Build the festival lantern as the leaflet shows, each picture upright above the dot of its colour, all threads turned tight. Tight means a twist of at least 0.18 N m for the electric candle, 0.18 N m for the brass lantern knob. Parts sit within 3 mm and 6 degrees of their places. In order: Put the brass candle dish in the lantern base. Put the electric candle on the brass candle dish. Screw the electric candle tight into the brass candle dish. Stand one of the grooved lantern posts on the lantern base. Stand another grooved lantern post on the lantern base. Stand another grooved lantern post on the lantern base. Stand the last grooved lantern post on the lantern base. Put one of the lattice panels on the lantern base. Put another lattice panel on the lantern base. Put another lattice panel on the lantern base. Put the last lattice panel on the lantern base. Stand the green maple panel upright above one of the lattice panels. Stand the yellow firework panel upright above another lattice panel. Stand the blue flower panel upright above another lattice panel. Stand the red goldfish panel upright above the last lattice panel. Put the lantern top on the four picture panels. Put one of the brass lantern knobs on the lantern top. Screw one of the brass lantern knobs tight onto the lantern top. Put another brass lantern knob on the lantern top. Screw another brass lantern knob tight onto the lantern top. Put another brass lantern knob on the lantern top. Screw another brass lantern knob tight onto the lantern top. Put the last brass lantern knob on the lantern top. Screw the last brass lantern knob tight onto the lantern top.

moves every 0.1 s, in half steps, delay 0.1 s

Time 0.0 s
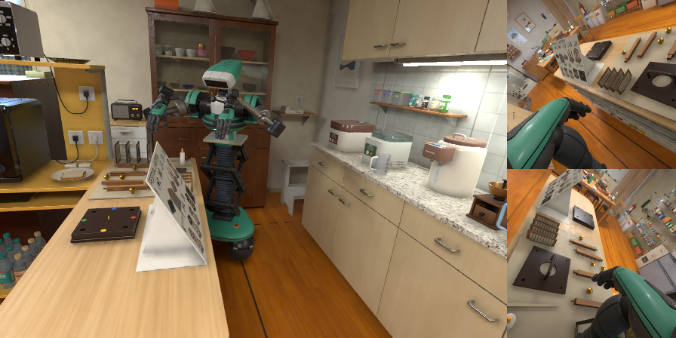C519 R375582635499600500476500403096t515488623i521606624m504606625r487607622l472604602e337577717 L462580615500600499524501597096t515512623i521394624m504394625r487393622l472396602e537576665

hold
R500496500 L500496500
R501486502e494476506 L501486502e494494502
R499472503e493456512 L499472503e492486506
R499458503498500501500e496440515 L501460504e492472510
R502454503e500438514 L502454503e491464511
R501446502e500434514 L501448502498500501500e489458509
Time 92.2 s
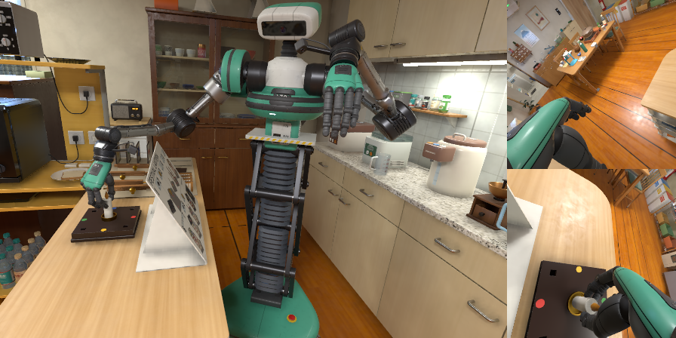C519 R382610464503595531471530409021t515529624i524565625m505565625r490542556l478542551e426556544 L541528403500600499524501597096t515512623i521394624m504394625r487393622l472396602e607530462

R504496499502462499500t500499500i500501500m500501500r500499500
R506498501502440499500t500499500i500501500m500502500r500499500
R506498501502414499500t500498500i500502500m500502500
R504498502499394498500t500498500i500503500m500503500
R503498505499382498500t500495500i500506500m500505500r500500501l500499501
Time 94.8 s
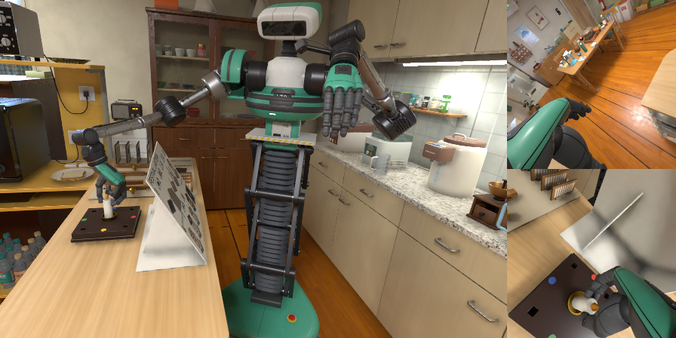C519 R382610465471595487591531528021t515529624i523565625m507565625r490540561l479540556e421542526 L541528404500600499524501597096t515512623i521394624m504394625r487393622l472396602e607530462

R501500494498602501500r500501497l500501498
R501498494498604501500
R499498496498604501500i500496499r500501498l500501498
R498500494500606500500
R497500495501606502500
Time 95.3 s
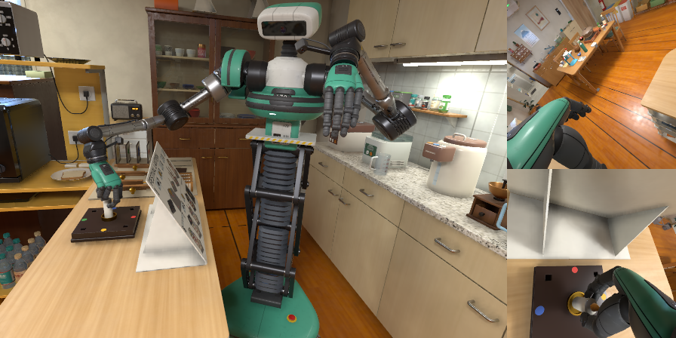C519 R382610464472595515576532443021t515528624i524564625m507565625r490541557l478541552e422549536 L541528404500600499524501597096t515512623i521394624m504394625r487393622l472396602e607530462

R498500497501606502500r500501499l500501499
R496500498499604503500
R496500498499604503500
R496500498501606502500m499495498r499501499
R496500501500600500500
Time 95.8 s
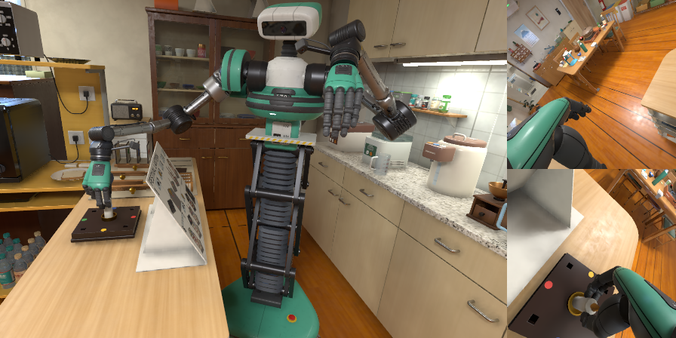C519 R382610464491595530508531405021t515528624i524564625m507566625r490542556l478542551e424553543 L541528404500600499524501597096t515512623i521394624m504394625r487393622l472396602e607530462

R497500499500564500500
R500498500501526502500
hold
hold
R500498500500492500500t503508498i499497499m500496498
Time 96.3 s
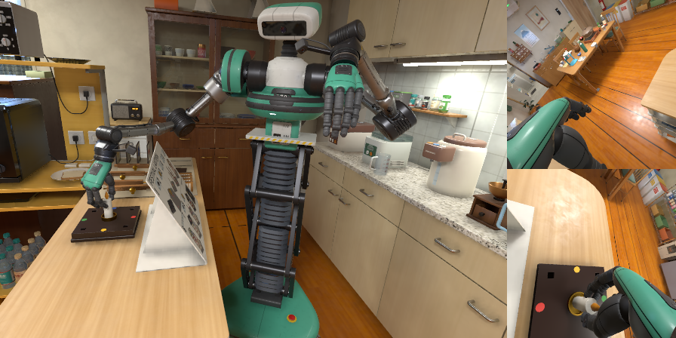C519 R382610464506595530464530412021t514529624i524564625m506566625r490543556l478542551e426556545 L541528404500600499524501597096t515512623i521394624m504394625r487393622l472396602e607530462

R500498500500482500500t501503500i500499500m500499500
R503498501497462499500t500499500i500501500m500501500
R503498501493440500500t499499500i500501500m500502500
R502500503483414497500t499498500i500502500m500503500e492492506
R502500506478396493500t499498500i500503500m500503500
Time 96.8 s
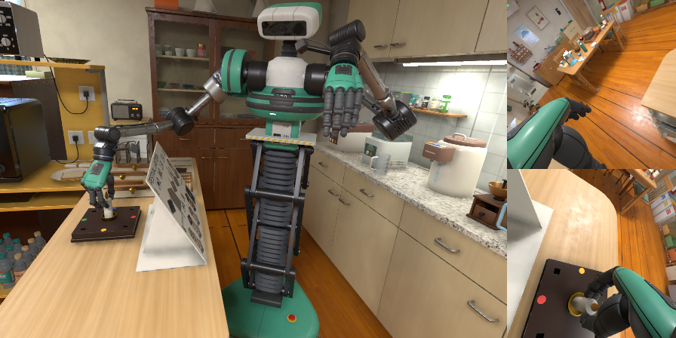C519 R382609464496596528495527404025t514527624i524566625m506567625r490543556l478542551e424554546 L541528404500600499524501597096t515512623i521394624m504394625r487393622l472396602e607530462

R499500506474388486500t500495500i500506500m500505500r500499501l500499501
R496498505476388482500r501497503l500500503
R498498501483404482500t501497500r500498506l500499504
R500498500491426489500l501498506
R503498501497452495500r500500503
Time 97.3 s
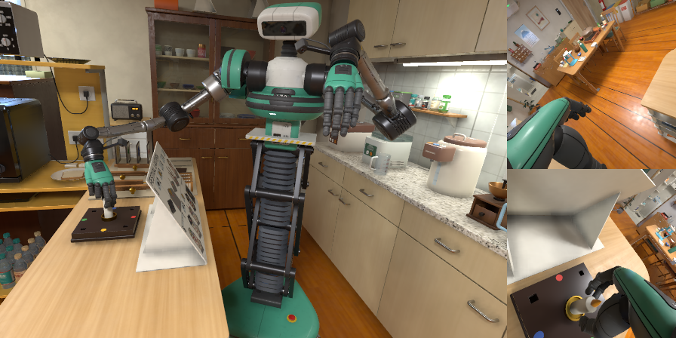C519 R381610464492600505571509430035t514522624i524572625m506572625r490540559l478541554e421548535 L541527404500600499524501597096t515512623i521394624m504394625r487393622l472396602e607530462

R501496502501474497500m501500500r500500502l501500502
R501496502502490499500r500500502l500500502
Rr500500502
Rr500500502
R500500500r500500502l501499501
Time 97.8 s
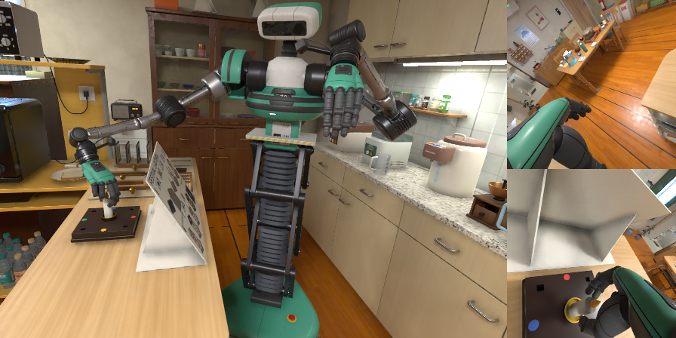C519 R381609464494600502586507449035t515522624i524572625m507572625r490540564l478540559e421542526 L542528404500600499524501597096t515512623i521394624m504394625r487393622l472396602e607530462

hold
hold
R500500500
R500502500
hold
hold
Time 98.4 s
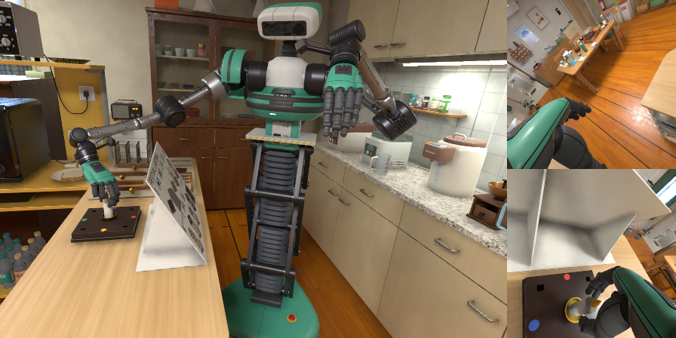C519 R381610464494600503585507448035t515522624i524572625m507572625r490540566l479539560e421542526 L541528404500600499524501597096t515512623i521394624m504394625r487393622l472396602e607530462

hold
R500500500500498500500
Rt500503500i500497500m500498500
Rt500509500i500492500m500492500
Rt500512500i500488500m500489500
Rt500510500i500489500m500489500
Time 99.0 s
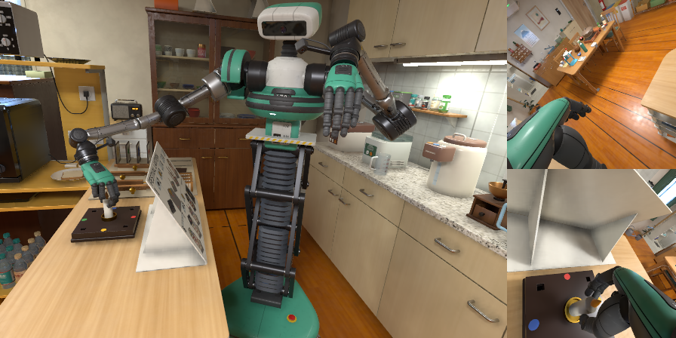C519 R381610464494600503586507449022t515528625i524565626m507565625r490540566l479539560e421542525 L541528404500600499524501597096t515512623i521394624m504394625r487393622l472396602e607530462

Rt501506498i499498499m499499499l500500499
Rt502518493i498494497m499496497r500501498l500500498
Rt504530487i497488494m499491494r500500497l501500497
Ri498486495m500489495r500500497
Rt504530488i497484495m500487495r500500497l501501497
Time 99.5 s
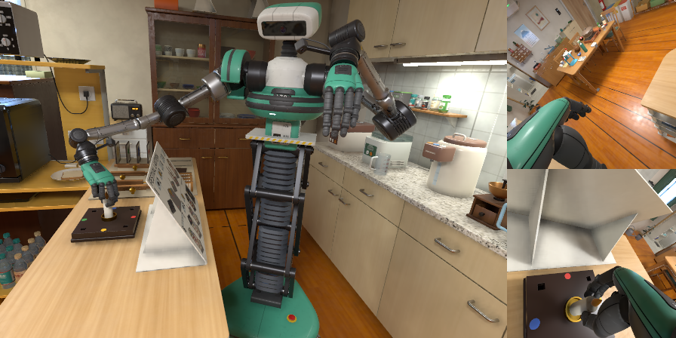C519 R381610464494600503586507449018t514531624i524564625m506563624r490540563l479539558e421542525 L541528404500600499524501597096t515512623i521394624m504394625r487393622l472396602e607530462

Rr500500497
R502498499500502500500l500500498
R500498500500516500500i498484494r500500497l500500498
R500498500500534500500
R500498500498544501500r500501497l500501498
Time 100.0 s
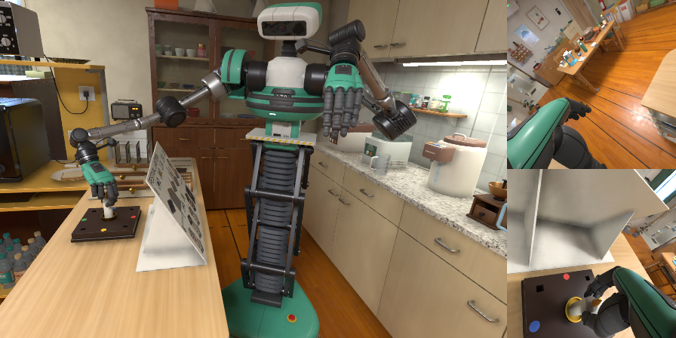C519 R381610464494600503582506443017t513531624i524563625m507563625r490540559l479539554e421542527 L541528403500600499524501597096t515512623i521394624m504394625r487393622l472396602e607530462

R500498500498544501500
R500498500500544500500t506524491i497489496m499491496r500501498l500501498
R499498498500542500500t507525491i497488496m499490496r500501499
R501498497501528502500t508528489i497487495m499488494l500501499
Rt508531487i497485494m499487494r499501499l500501499
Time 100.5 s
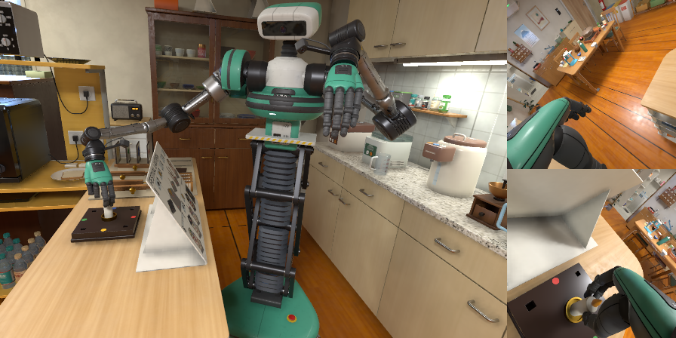C519 R382610464495600505554506416017t512531624i524563625m506563625r490542557l478541551e422551542 L541528404500600499524501597096t515512623i521394624m504394625r487393622l472396602e607530462

Rr499501499
Rr500501499
R499498498498502501500
R499498498498516501500
R499498498500532500500
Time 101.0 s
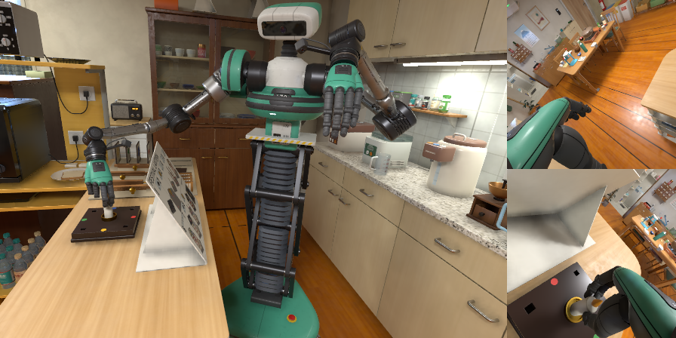C519 R382610464495600504553506415017t512531624i524563625m505563624r490543556l478542551e422551542 L541528404500600499524501597096t515512623i521394624m504394625r487393622l472396602e607530462

R499498498500540500500
R499498498500544500500
R499498498500546500500t510531487
R499498498499542503500
R499498498499528503500
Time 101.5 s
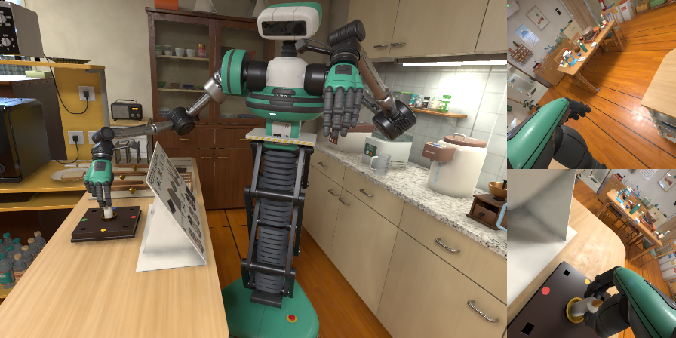C519 R382610464497600505520506402017t510531624i524562625m506563624r490543556l478542551e425555550 L541528404500600499524501597096t515512623i521394624m504394625r487393622l472396602e607530462

Rt513531487
hold
hold
R496498498500512500500t515531487
R496498498500524500500
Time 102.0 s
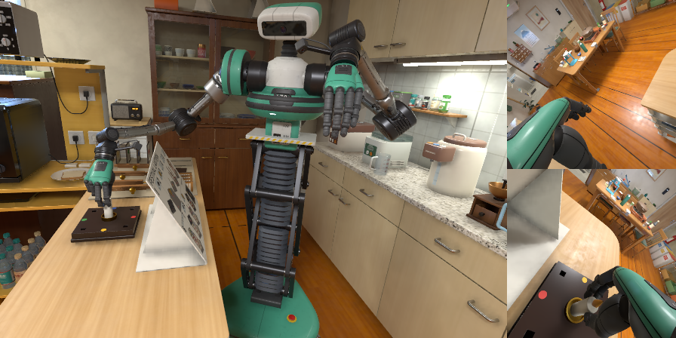C519 R382610464498600505509505401016t510531624i524562624m506563624r490543556l478542551e426557553 L541528404500600499524501597096t515512623i521394624m504394625r487393622l472396602e607530462

R497498499501532502500
R499498498501532502500
R499498498500522500500
R499498498500510500500t516531487i497485495
hold
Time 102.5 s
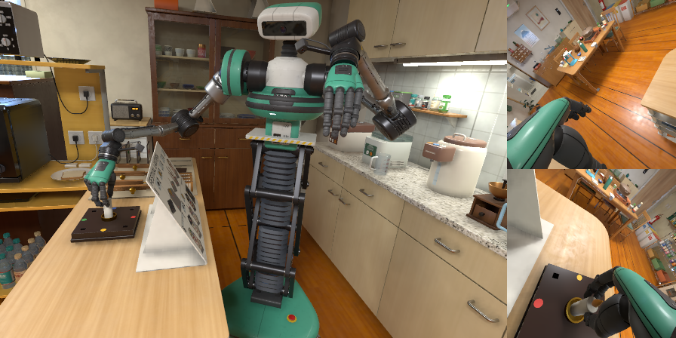C519 R382610464499600505490505401016t509531623i524562624m505563624r490543556l478542551e428558556 L541528404500600499524501597096t515512623i521394624m504394625r487393622l472396602e607530462

hold
Rt513524491i497488496m500490496
Rt505508498i499496499m500496499
Rt500499500i500501500m500501500
Rt500499500i500501500m500501500
R500498500t501499500i500502500m500502500
Rt501499500i500502500m500503500
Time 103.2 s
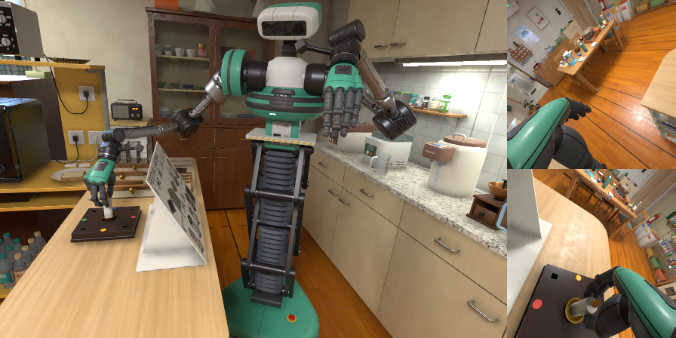C519 R382610464498600505489505401020t509528624i525564625m505564624r490543556l478542551e428558556 L541528404500600499524501597096t515512623i521394624m504394625r487393622l472396602e607530462

Rt502494500i500506500m500506500r500499502l500499501
Rt504490500i499509500m500508500r500497503
Rt504492500i499507500r500498506l500499504
Rt504497500r500499504l501499503
R501498502r500500503l501499506
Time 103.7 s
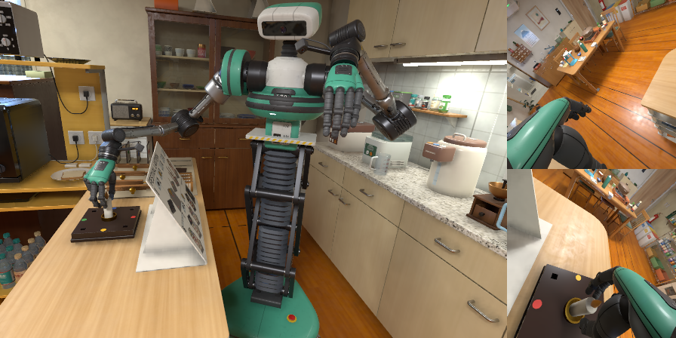C519 R382609464498600505489505401038t513519624i524573625m506573625r490540560l478540553e428558556 L541528404500600499524501597096t515512623i521394624m504394625r487393622l472396602e607530462

R501482502m501500500r500501504
R498462501r500500504l500499504
R498444501l500500502
R500438500r500500502
R500446500
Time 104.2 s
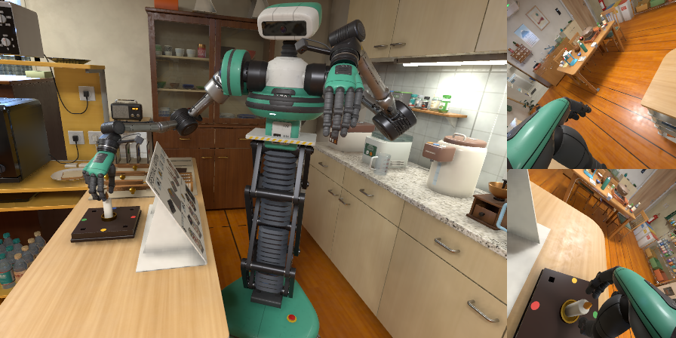C519 R382600464498600505489505401038t515520624i524573625m506573625r490540565l478539559e426556557 L541528404500600499524501597096t515512623i521394624m504394625r487393622l472396602e607530462

R500462500
R497480499
hold
R500498500
hold
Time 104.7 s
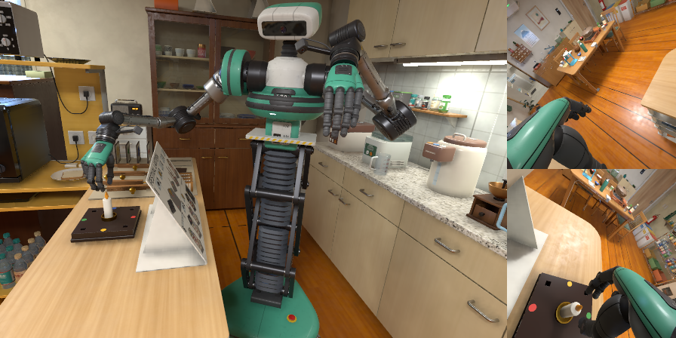C519 R382594464498600505489505401038t515520624i524573625m506573625r490540566l478539559e425555557 L541528404500600499524501597096t515512623i521394624m504394625r487393622l472396602e607530462

Rm500500501
R500500500t500497501i499505501m499496499
Rt500487502i497516502m499483488
Rt500478501i495522501m499472467
Rt501474499i495525498m500477458
Rt500480497i494517496m501489465
Rm501497485
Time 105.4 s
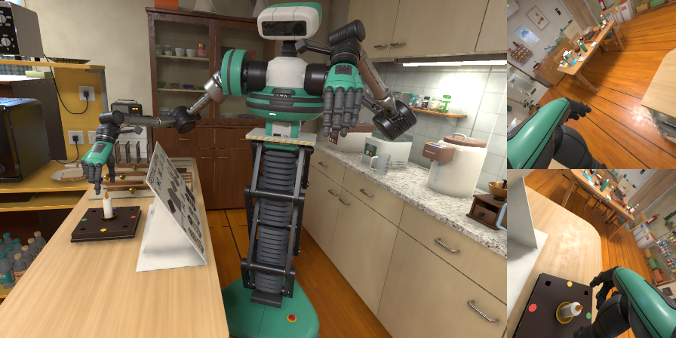C519 R382595464498600505489505401057t515499625i519597626m505545593r490540566l478539559e424555557 L541528404500600499524501597096t515512623i521394624m504394625r487393622l472396602e607530462

Rt500495499m501499494
Rm500500497
hold
R499498503t500503501i500498500
R497492521t500508501i500493500
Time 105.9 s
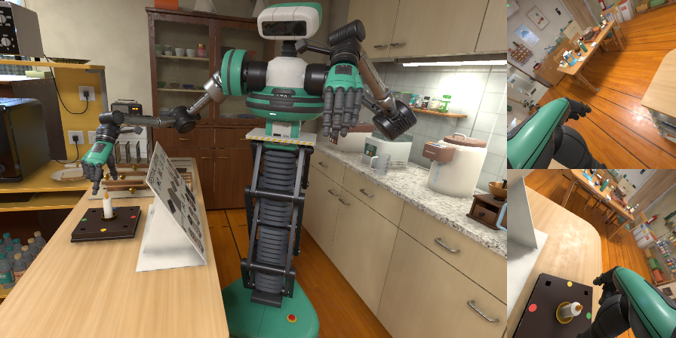C519 R382595464498600505489505401069t515488623i515601625m506543575r490540566l478539559e425555557 L541528404500600499524501597096t515512623i521394624m504394625r487393622l472396602e607530462

R496486544500496500500t500513501i500490500
R492496575497492499500t500514500e514506558
R490510600497490499500t500512500i500492499e525510570
R489520613499490498500t500512500i500489500e533510574
R487520614500490500500t500514500i500488500
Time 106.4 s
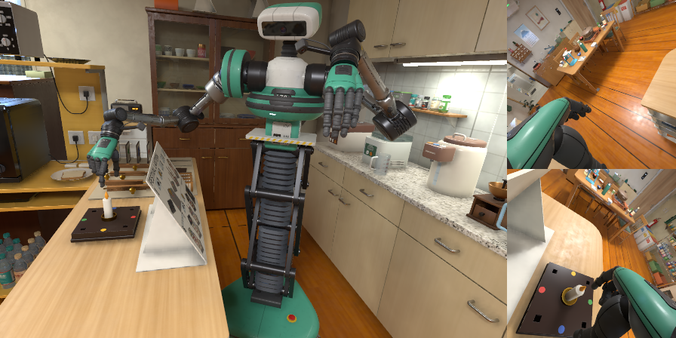C519 R381594477498600504493504400047t515504624i515589625m506543574r490540566l478539559e427556568 L541528403500600500524500597096t515512623i521394624m504394625r487393622l472396602e607530462

R489522613500490500500t500512500i500488500
R489522613499490498500t500510500i500495500
R489520613501490497500t500502500i500495500
R489520613499490498500t500501500i500496500
R491522612500490500500t500499500i500499500
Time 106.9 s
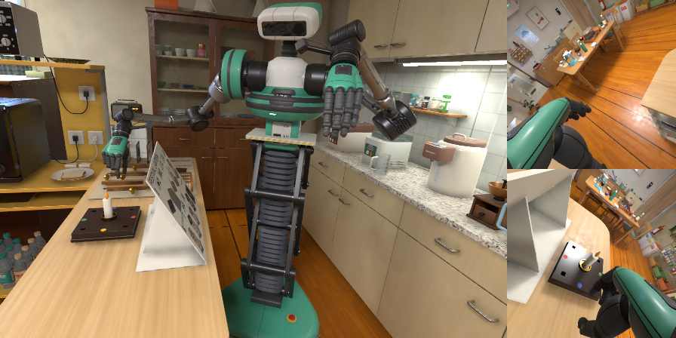C519 R377599506498600503502503400024t515520624i515575626m506543574r490540566l478539559e437557585 L541528403500600499524501597096t515512623i521394624m504394625r487393622l472396602e607530462

R491522612500490500500t501508499i501492499m500500499r500500499
R490520610499488498500t500501500i500499500m500501500r499500500
R488520612499488498500t500505499i500494499
R490520610499490498500t499499500i499502500m500500501
R491522609502490499500
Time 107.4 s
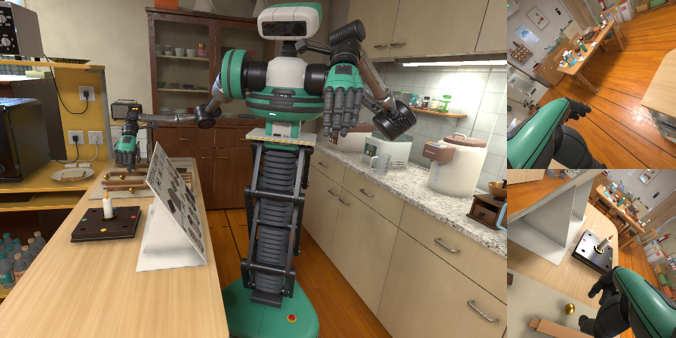C519 R374604534498600501512501401019t515523624i516569625m506544574r490540566l478539559e444555594 L541528404500600499524501597096t515512623i521394624m504394625r487393622l472396602e607530462

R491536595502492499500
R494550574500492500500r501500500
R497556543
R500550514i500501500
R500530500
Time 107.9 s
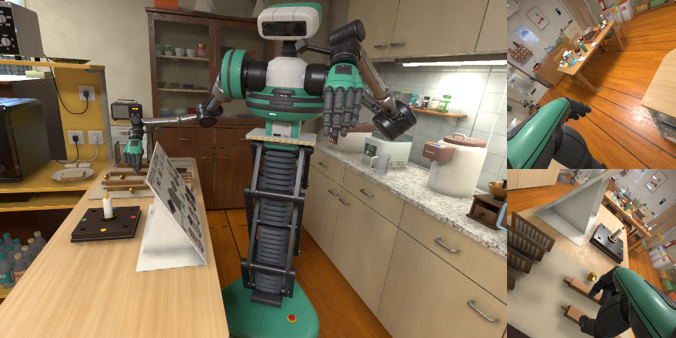C519 R372614556498600500519500402019t515523624i515571625m506543575r490540566l478539559e445554597 L541527404500600499524501597096t515512623i521394624m504394625r487393622l472396602e607530462

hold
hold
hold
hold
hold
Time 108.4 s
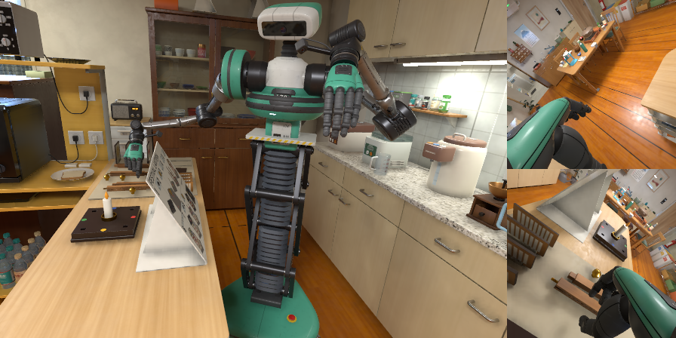C519 R372618556498600501519501402020t515522624i515571625m506543575r490540566l478539559e445555596 L541528404500600499524501597096t515512623i521394624m504394625r487393622l472396602e607530462

hold
R517484496496500498500
R538472492491498497500t501508499i501492499m500500498r500500499
R566472487483498497500t500501500i500499500m500500499r499500500
R578484484479498497500t500506499i500495499
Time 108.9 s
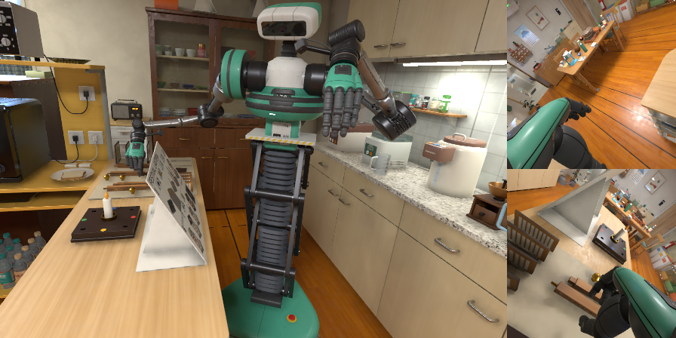C519 R376616555499600498520498402018t515524624i515570625m506543574r490540566l478539559e448555597 L541528403500600499524501597096t515512623i521394624m504394625r487393622l472396602e607530462

R562508488483498497500t501516496i501485496m500500498r500500498l501500498
R529528493t500501500i500498500m500500501r501500500l501500500
R507526496t501508498i501492498m500500499r500500498l500500499
R499512498t499490503i499509503m500500502r500500502l500500501
Ri499507502
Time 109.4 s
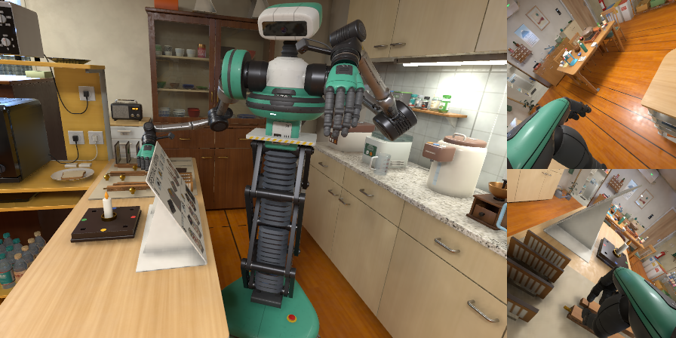C519 R388618552501599488521488403002t516534622i516560623m506543573r490540564l479539558e458559599 L541528404500600499524501597096t515512623i521394624m504394625r487393622l472396602e607530462

hold
hold
hold
R500522500
R500544500
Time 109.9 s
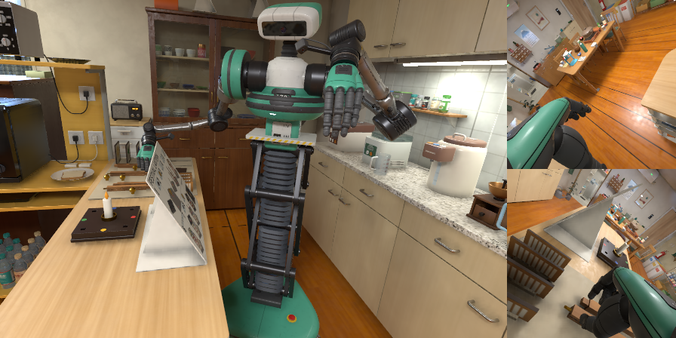C519 R388618552501599488521488403015t515526625i515568626m506543574r490540566l479539559e458559599 L542528404500600499524501597096t515512623i521394624m504394625r487393622l472396602e607530462

R502552499
R502542499498500501500
R502524499
hold
hold
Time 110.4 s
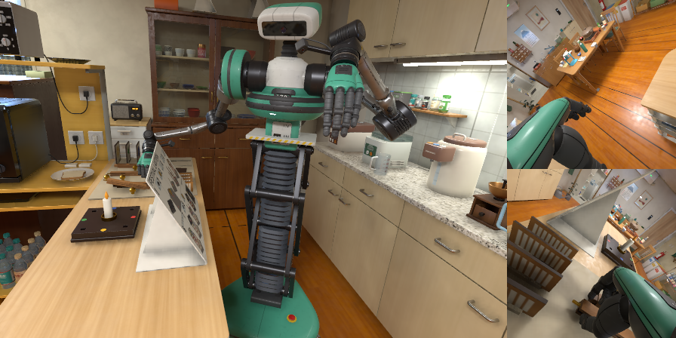C519 R388626552501599486521486403015t515525625i515567625m506543574r490540566l479539559e457561596 L542528404500600499524501597096t515512623i521394624m504394625r487393622l472396602e607530462

Ri500502501
hold
hold
Ri499503500
R499514503
R496518505
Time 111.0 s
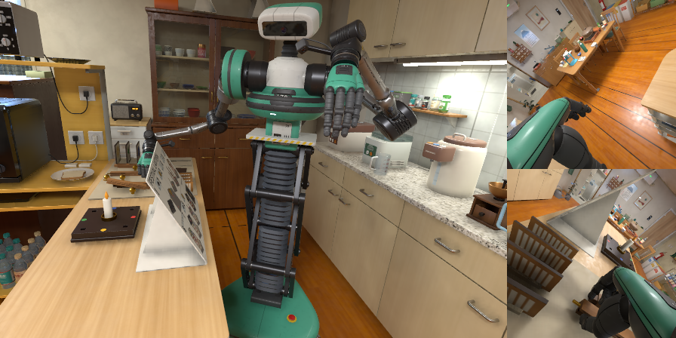C519 R388626552501599486521486403015t515525625i515567625m506543574r490540566l479539559e457561596 L542528404500600499524501597096t515512623i521394624m504394625r487393622l472396602e607530462

R494520506t500506500i500498501
hold
R495520503t500506500
Rt500506500i500495500
Rt500505500i500494500
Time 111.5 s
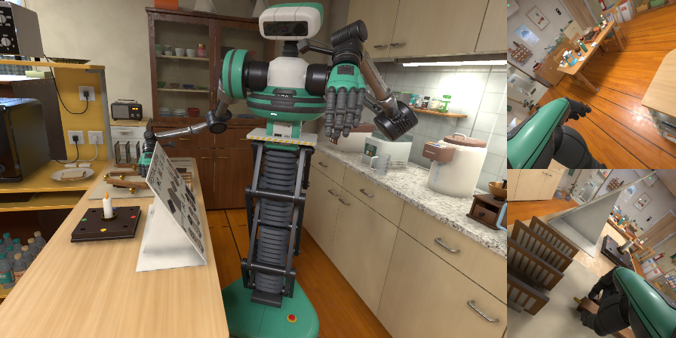C519 R388626552501599485521485403010t515531625i515568626m506543574r490540566l479539559e456561595 L543528404500600499524501597096t515512623i521394624m504394625r487393622l472396602e607530462

R497522502506502498500t500505500
Rt500502499i500498499
Rt500503499i500496499m500500499r500500498l500500499
R496510505m500500497r500500497l500500498
R496486505t500504499i500495500
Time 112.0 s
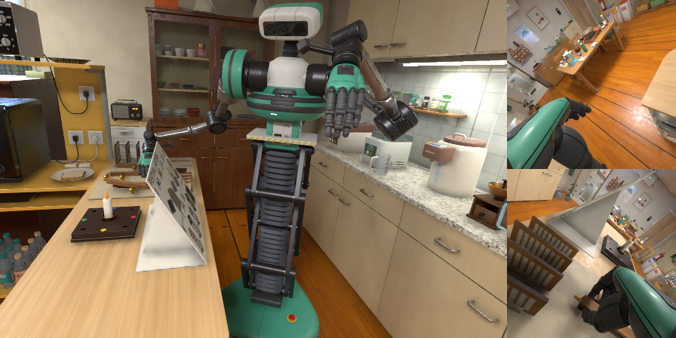C519 R388626552501599485521485403006t515534625i515568625m506543574r490540566l479539559e456561595 L542528404500600499524501597096t515512623i521394624m504394625r487393622l472396602e607530462

R495456503m500500497r500500498
R496426501
R500412500
R502408499503500501500
R500410500506500501500
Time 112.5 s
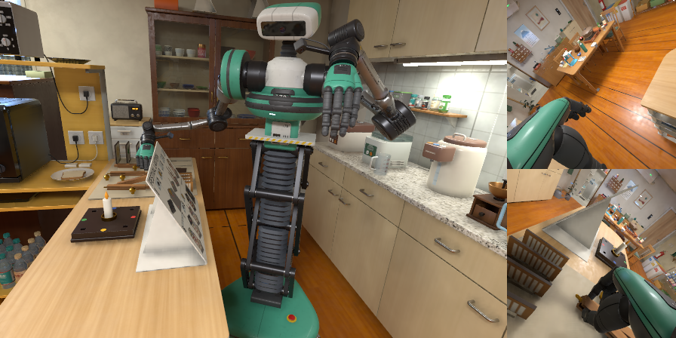C519 R387614553501599487520487403005t515535625i515566626m506543570r490540563l479539557e458558600 L541527404500600499524501597096t515512623i521394624m504394625r487393622l472396602e607530462

R497412499508500502500
R497414499510500501500
R499414498513500501500
R499420498513500501500
R501436497511500502500
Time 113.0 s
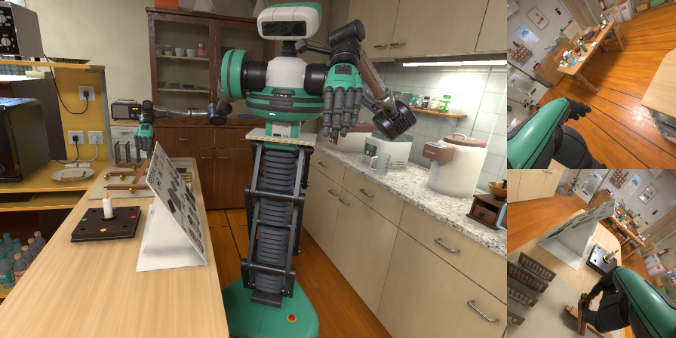C519 R387589553499600496521497402005t515535625i515566626m506543570r490540563l479539557e456550606 L541528404500600499524501597096t515512623i521394624m504394625r487393622l472396602e607530462

R501458497
R500480500503500501500
hold
hold
hold
